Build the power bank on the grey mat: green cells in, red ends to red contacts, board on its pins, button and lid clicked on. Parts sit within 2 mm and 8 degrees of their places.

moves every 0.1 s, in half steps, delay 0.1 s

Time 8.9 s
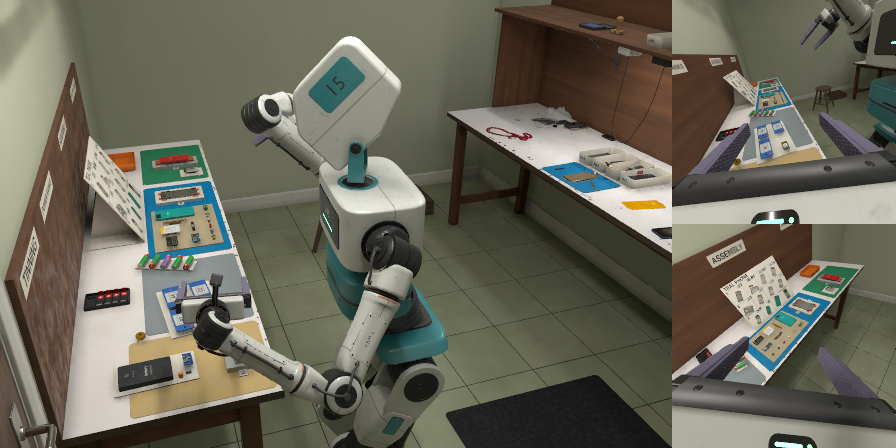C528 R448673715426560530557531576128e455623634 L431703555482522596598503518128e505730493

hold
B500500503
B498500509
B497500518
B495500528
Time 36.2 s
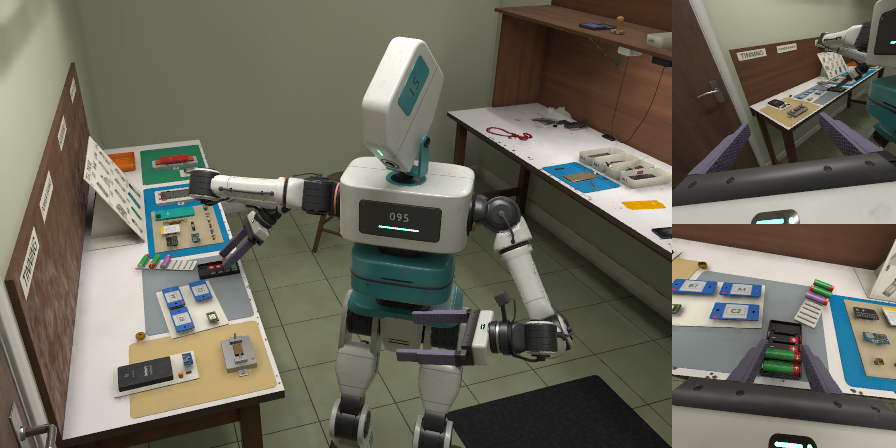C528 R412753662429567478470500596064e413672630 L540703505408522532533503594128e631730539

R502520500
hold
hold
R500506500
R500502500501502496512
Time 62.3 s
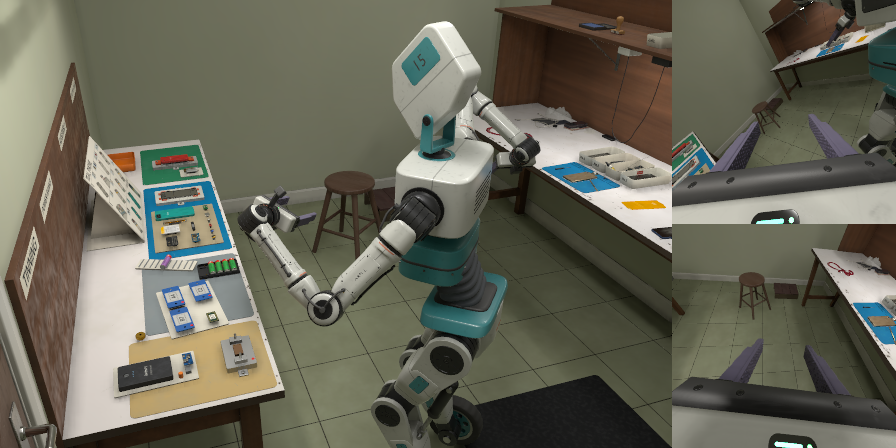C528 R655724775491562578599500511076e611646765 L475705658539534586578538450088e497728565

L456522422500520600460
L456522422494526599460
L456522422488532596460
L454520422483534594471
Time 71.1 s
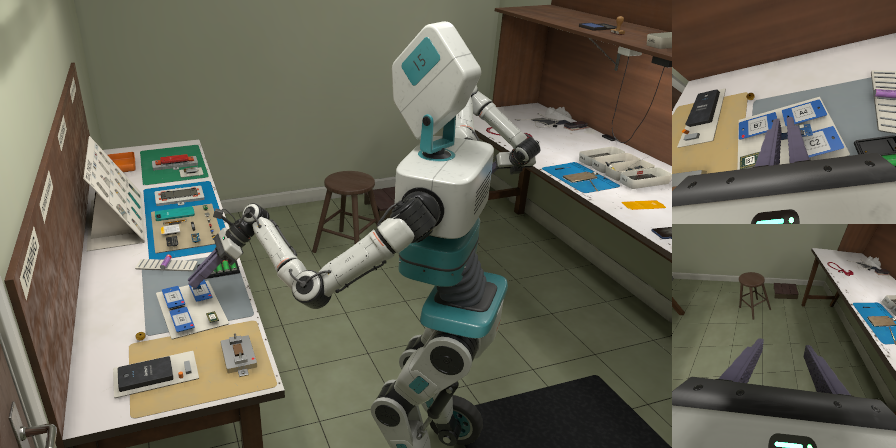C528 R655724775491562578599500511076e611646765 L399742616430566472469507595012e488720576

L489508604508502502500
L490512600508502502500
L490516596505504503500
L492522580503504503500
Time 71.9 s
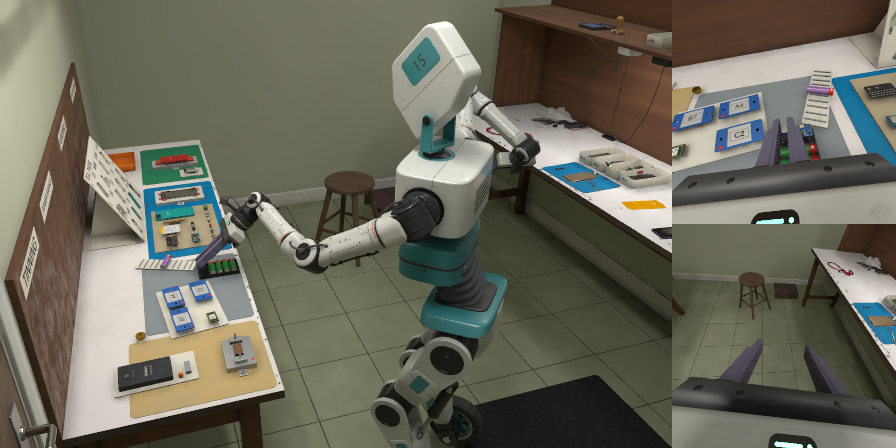C528 R655724775491562578599500511076e611646765 L395749652428566477470501595012e487715607

hold
hold
hold
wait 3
L500504498500500498500
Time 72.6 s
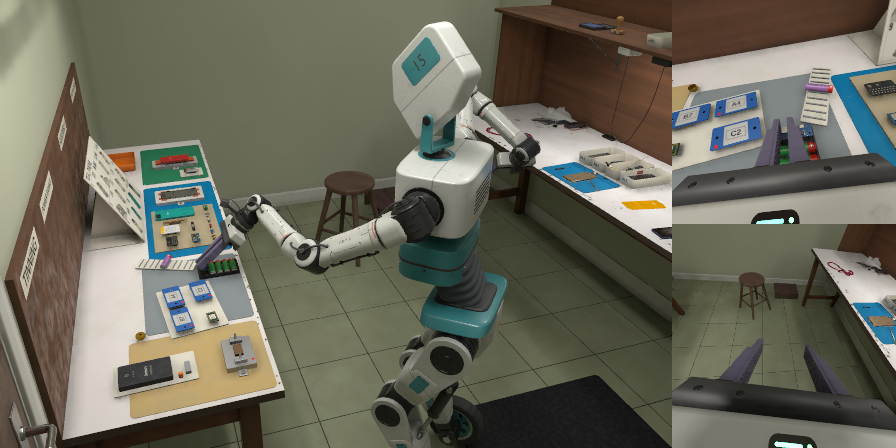C528 R655724775491562578599500511076e611646765 L395751652428566478471500596012e488715607

L500508498501500496500
L500510498501502496500
L500510500
L500510498
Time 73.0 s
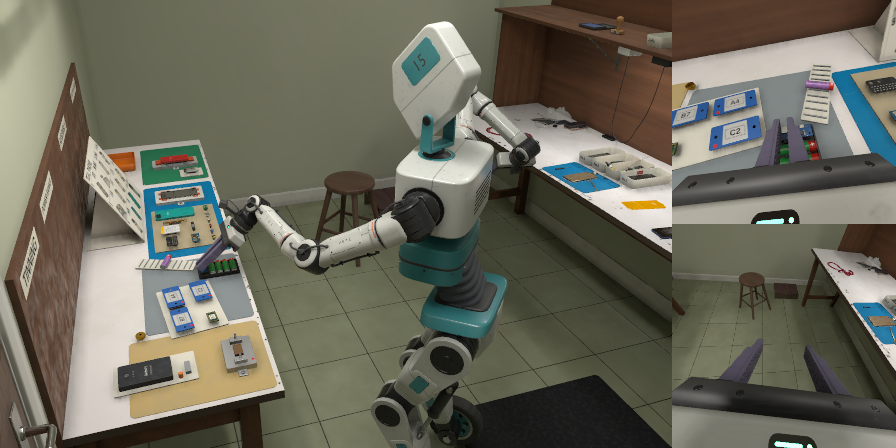C528 R655724775491562578599500511076e611646765 L395753652429568479471500596012e487716607

L502510500
L500510500
L500510500
L500510500
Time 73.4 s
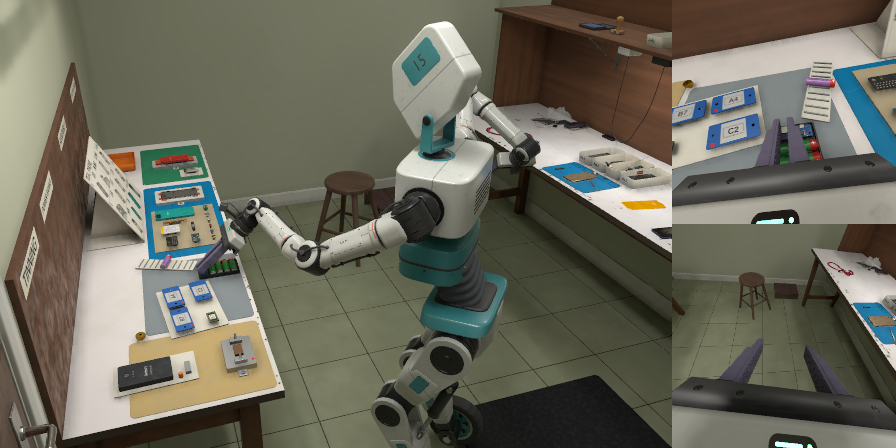C528 R655724775491562578599500511076e611646765 L395755652429568479471501596012e488716607

L502510500
hold
hold
hold
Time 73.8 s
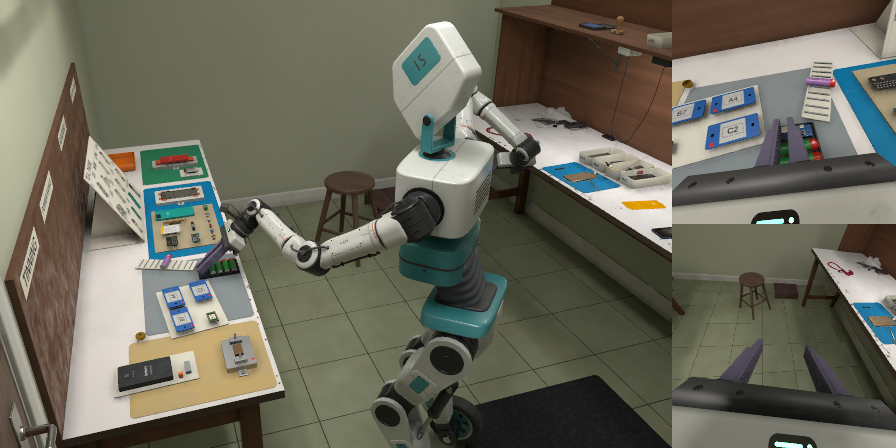C528 R655724775491562578599500511076e611646765 L395755652429567479471500596012e488717606

L502504500
L502498500
L502496502
hold
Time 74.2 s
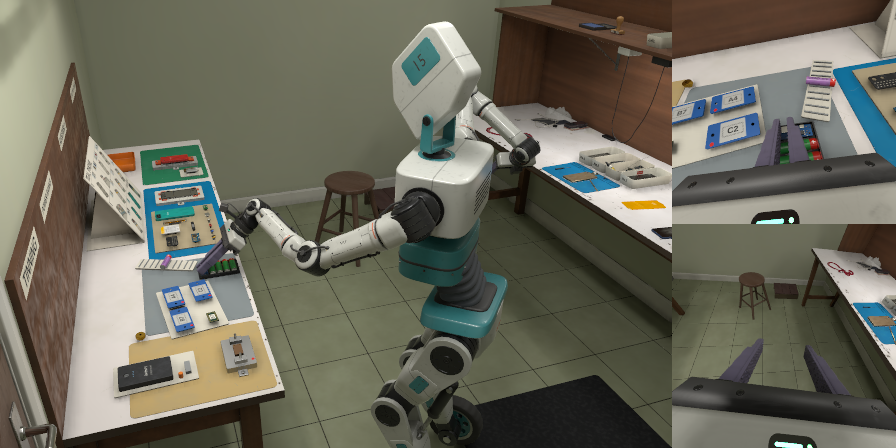C528 R655724775491562578599500511076e611646765 L395755652429568479471500596012e488717606

L502500502
L500504500
L500506500
L500508500
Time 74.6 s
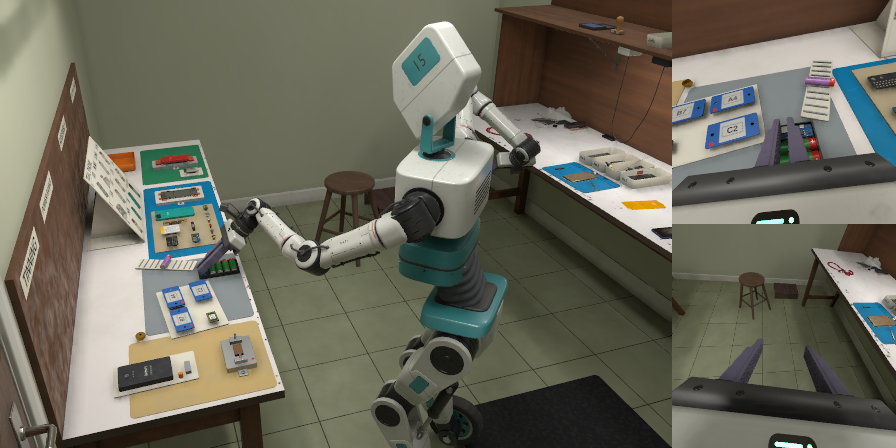C528 R655724775491562578599500511076e611646765 L395755652429568479471500596012e488716607

hold
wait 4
L500504500
L500502500500500498510
L500500500500500498504
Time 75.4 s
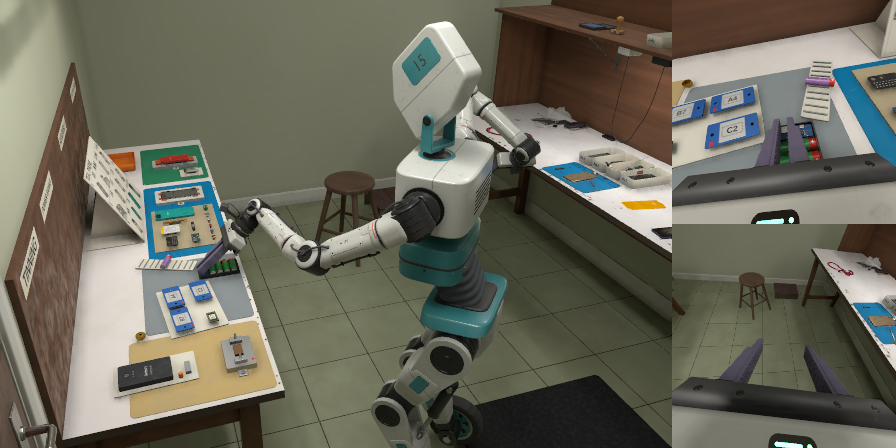C528 R655724775491562578599500511076e611646765 L395755652429567479471500596012e488716607

hold
hold
hold
hold
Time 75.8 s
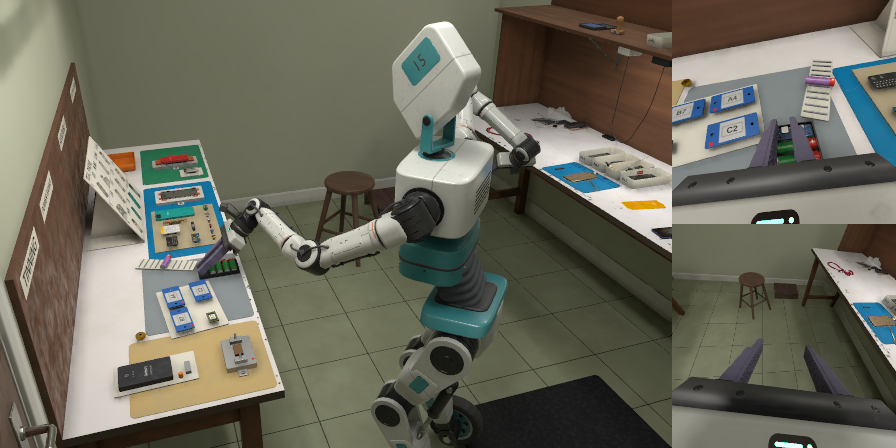C528 R655724775491562578599500511076e611646765 L395755652430568479471501596016e488716607

hold
hold
L500490500
L500480500500500500508
L500476500
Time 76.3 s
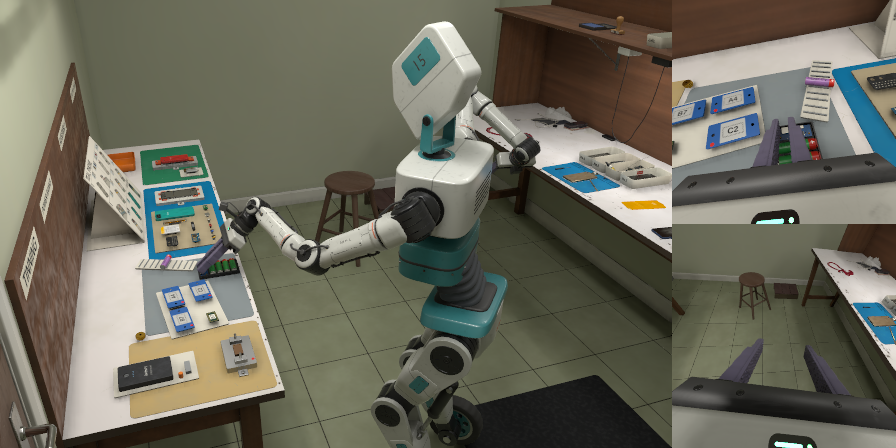C528 R655724775491562578599500511076e611646765 L395754652430568479472500596016e488716607

L500478498
L500478492
L501480480
L505482452500498502500
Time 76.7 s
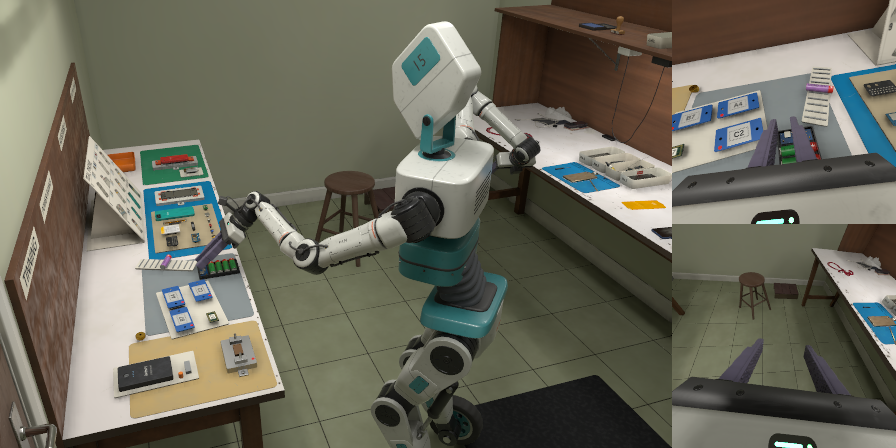C528 R655724775491562578599500511076e611646765 L395749651430568479472500596024e487715606

L507486424
L509490406500498502500
L511492396
L512496394498498502500
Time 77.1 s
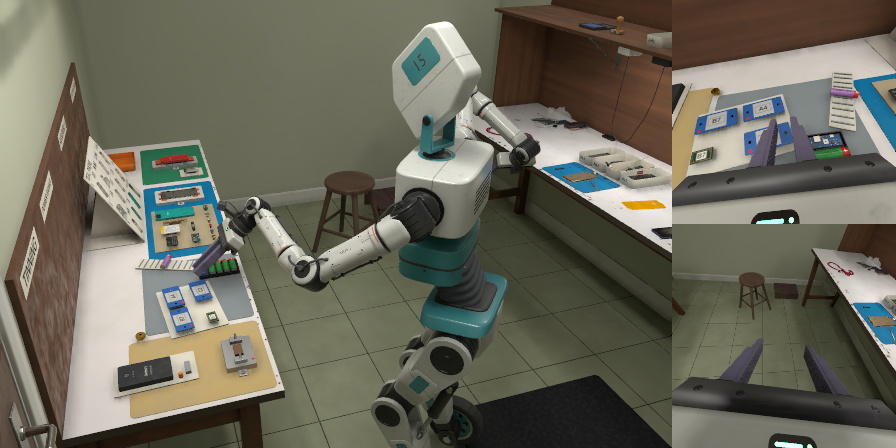C528 R655724775491562578599500511076e611646765 L397746634429567478471500596024e487719591

L510498392497498503500e520518410
L510498394e527514410
L510498392500498502500
L510500392499498504500
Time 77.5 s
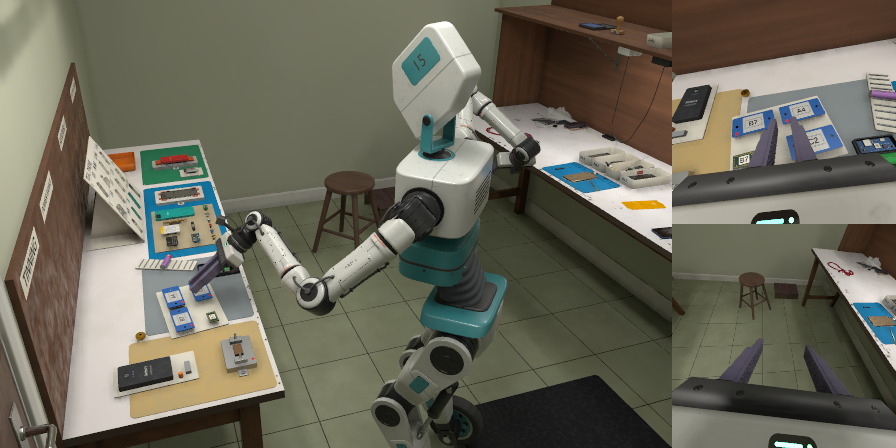C528 R655724775491562578599500511076e611646765 L400745610427565477470500595024e491723570

L510500394
L510500394498498502500
L510502392498498502500
L510504392500498502500
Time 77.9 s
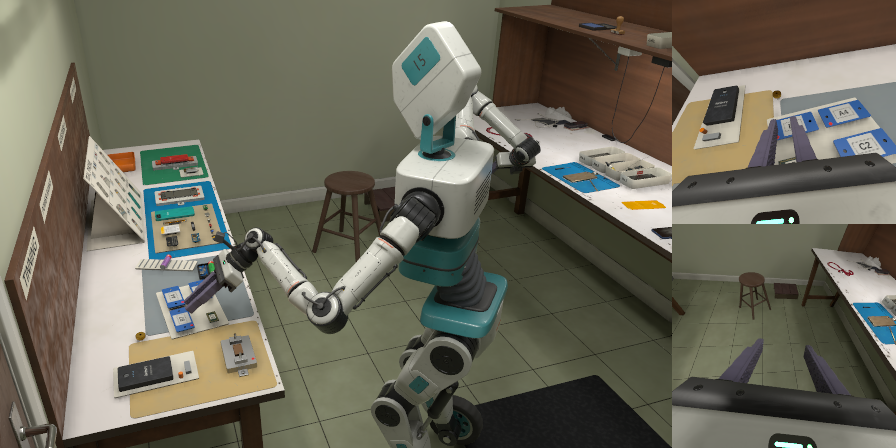C528 R655724775491562578599500511076e611646765 L402745586426563476469500595024e498721549

L510502392500498502500
L512504392500498502500e548454423
L512504394499498504500
L512506394
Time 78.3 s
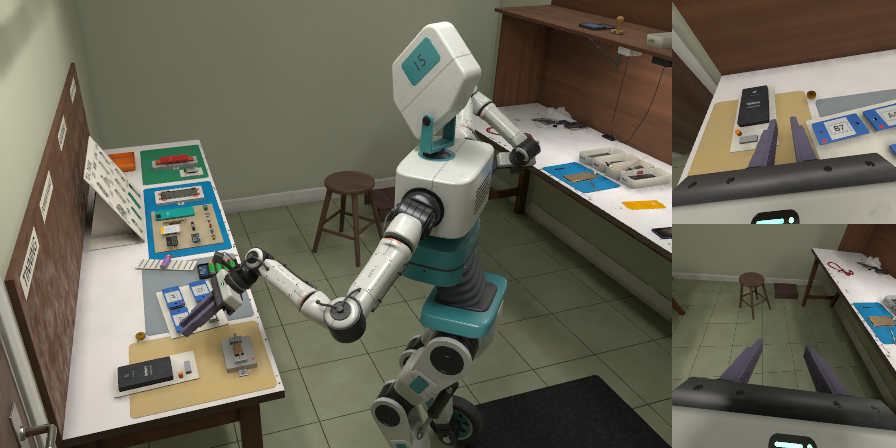C528 R655725775491562578599500511076e611646765 L404746562425562475468500595024e509712530

L511506396498498502500
L510510412
L507512432500498500500e526454475
L507514452e521492488
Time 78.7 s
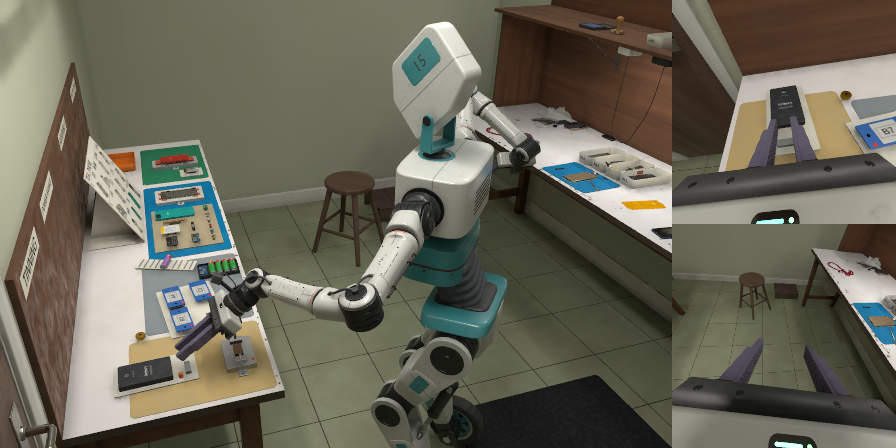C528 R655724775491562578599500511076e611647765 L406747541424560474468500595024e517693517

L505516470e513504495
L501510486
L501502494
hold
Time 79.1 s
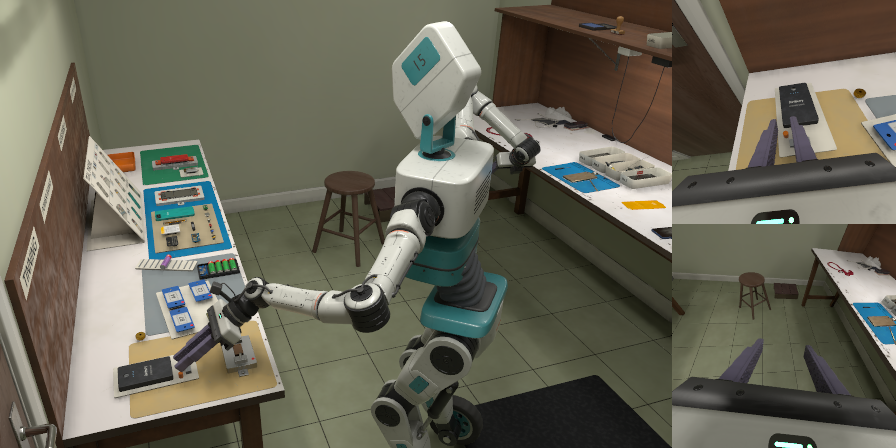C528 R655724775491562578599500511076e611646765 L407749536424560474467500594024e521693516

hold
hold
L500502500500500502500
hold
L500500500
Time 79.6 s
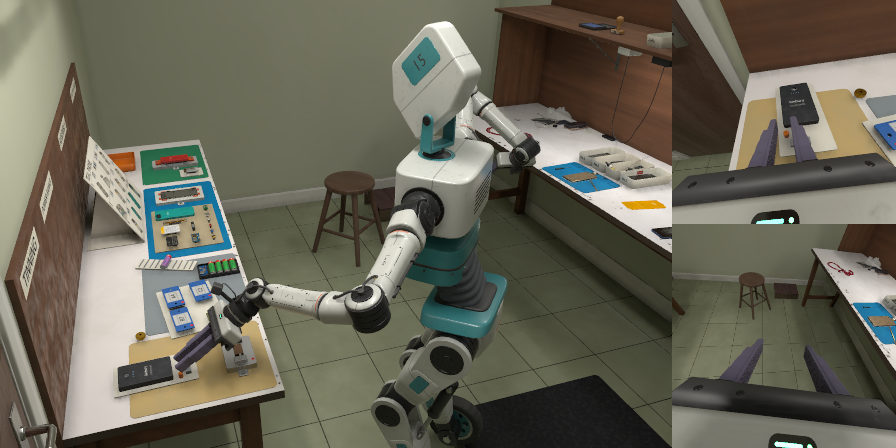C528 R655724775491562578599500511076e611646765 L407750536424559473467500594024e521693516

hold
hold
L498510500
L496518499498498500500
L498524502
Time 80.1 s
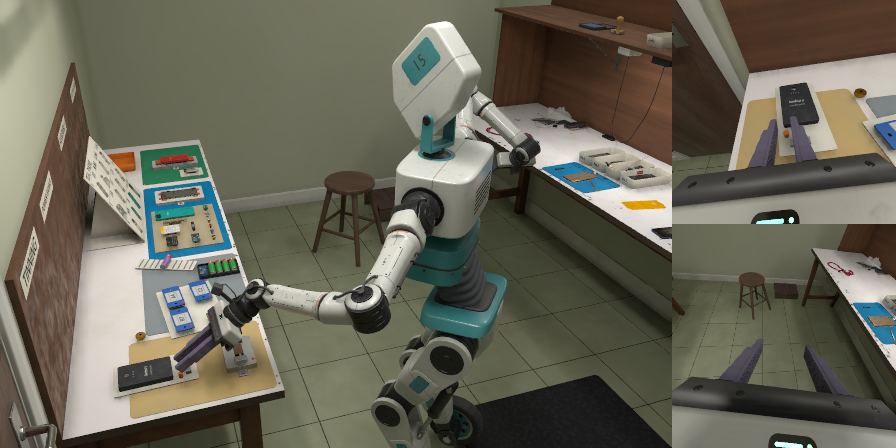C528 R655724775491562578599500511076e611646765 L407750536424559473467500594024e521693516

L500526502
L500522500
L500512500
L500506500
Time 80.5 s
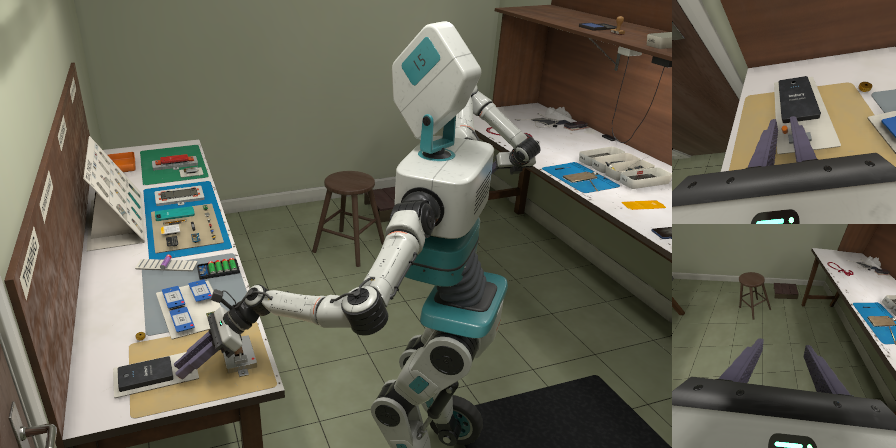C528 R655724775491562578599500511076e611646765 L406755536424559472466501594024e519696517

hold
hold
L500500500500500500476
hold
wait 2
